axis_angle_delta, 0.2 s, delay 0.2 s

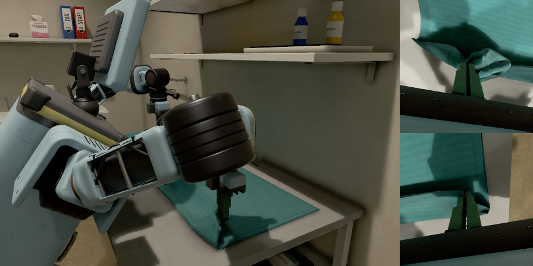R 423 -284 849, 0 1 -100, 0 -100 -1, 4. L 455 200 946, 1 0 -100, -1 -100 0, 2. Base. Camera 55 -799 1236, 48 83 -27, 86 -50 0

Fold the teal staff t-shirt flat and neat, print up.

right position: -0.2 0.0 0.1; rotation: -0.54 0.81 -0.21 0.1; gripper: 0.2
left position: -0.2 0.2 -0.1; rotation: 0.10 0.99 -0.14 0.1; gripper: 0.0
